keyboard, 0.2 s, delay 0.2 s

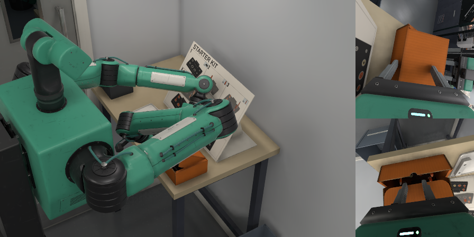R -66 1338 1399, 50 81 30, -50 -1 86, 40. L 27 1343 1459, -32 67 -67, -63 -68 -38, 90. Base. Camera 1436, 0 65 76, 100 0 0

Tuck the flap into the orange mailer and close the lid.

R> d3 f4 w1 k3 j4 L> d1 f7 x1
